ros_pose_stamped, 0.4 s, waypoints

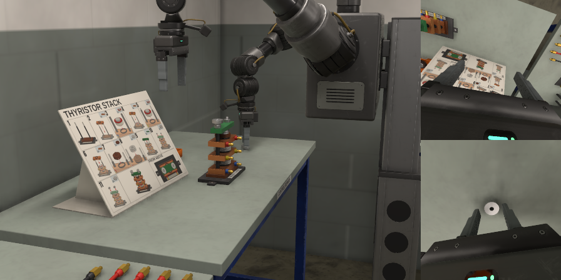R 435 -365 32, 0 0 -100, 34 -94 0, 48. L 449 311 328, 0 0 -100, 0 100 0, 110. Base. Camera -77 1575 487, 31 -92 -22, -95 -32 0
right_pose: {position: {x: 0.4354, y: -0.3649, z: 0.0322}, orientation: {x: -0.985, y: -0.174, z: 0.002, w: 0.001}}
right_gripper: {position: 0.0484}
left_pose: {position: {x: 0.4489, y: 0.3109, z: 0.3281}, orientation: {x: 0.000, y: -1.000, z: 0.000, w: 0.000}}
left_gripper: {position: 0.1100}
base: {forward: 0.0000, left: 0.0000, turn_left: 0.000}

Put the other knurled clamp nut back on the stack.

right_pose: {position: {x: 0.4350, y: -0.3654, z: 0.0156}, orientation: {x: -0.985, y: -0.174, z: 0.001, w: 0.001}}
left_pose: {position: {x: 0.4490, y: 0.3112, z: 0.3280}, orientation: {x: 0.000, y: -1.000, z: 0.000, w: 0.000}}
base: {forward: 0.0001, left: 0.0000, turn_left: 0.000}
